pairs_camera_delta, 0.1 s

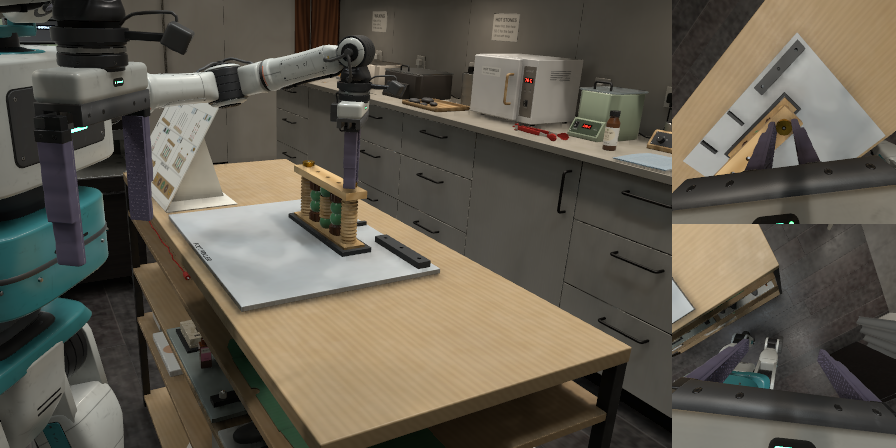R -237 5 643, -3 95 32, -18 31 -93, 128. L 31 -91 1278, -3 95 32, -17 31 -93, 29. Base. Camera 493, 3 -95 -32

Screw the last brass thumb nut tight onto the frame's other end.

R: position x=+0 y=+0 z=+0 | L: rotation rx=+0.4 ry=-12.3 rz=-4.2 grip=+15 | base forward=+0 left=+0 turn_left=+0.0
